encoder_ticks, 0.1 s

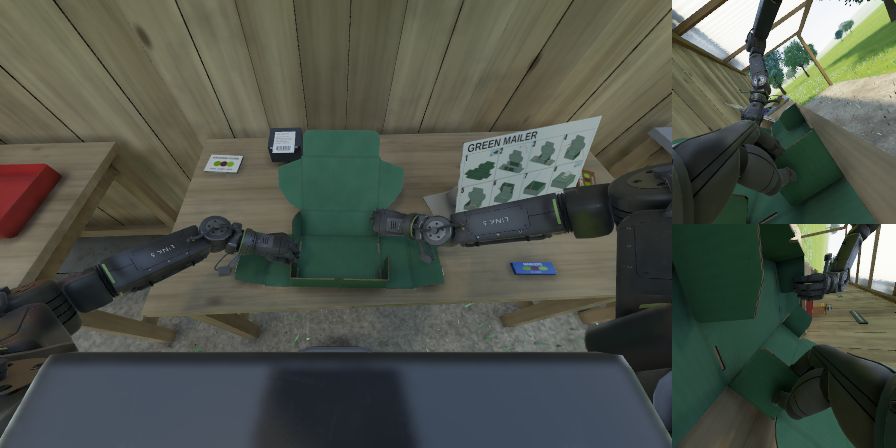R joints 84 46 -134 107 -52 -20 78, 493 -125 891, 69 7 -72, -3 100 7, 0, tips 13 33 103, 18 42 105, 4 42 106, -11 38 102, -23 40 92. L joints 30 55 -66 98 -54 44 94, 374 118 877, -8 -44 -90, -8 90 -43, 0, tips 12 -33 104, 18 -43 105, 2 -42 104, -10 -42 103, -24 -41 91. Torso joints 816. Base. Head 0 58. Camera 122 1 1472, 53 0 -85, 0 -100 0
3004,2574,518,3263,1452,1818,2930,0,13,33,103,18,42,105,4,42,106,-11,38,102,-23,40,92,2395,2672,1302,3169,1430,2552,3120,0,12,-33,104,18,-43,105,2,-42,104,-10,-42,103,-24,-41,91,816,0,0,2048,2048,2707

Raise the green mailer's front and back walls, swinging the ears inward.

2875,2617,577,3295,1352,1679,2811,0,20,72,75,14,15,89,5,28,97,-10,39,103,-23,40,91,2436,2621,1283,3077,1454,2628,3182,0,20,-72,76,16,-21,92,4,-32,98,-8,-31,97,-24,-41,91,816,0,0,2048,2047,2707
